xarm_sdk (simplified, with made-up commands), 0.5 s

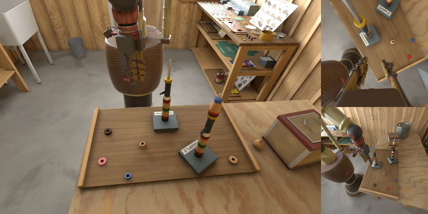R 496 157 240, 1 8 -100, 98 -18 -1, 46. Camera 1018 332 622, -72 -10 -69, -18 98 4
arm.set_servo_cartesian([495.6, 157.3, 240.3, -179.6, -4.4, 79.9])
arm.set_gripper_position(294)

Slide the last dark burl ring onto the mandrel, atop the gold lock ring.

arm.set_servo_cartesian([555.5, 90.8, 154.1, -179.9, -4.0, 79.9])
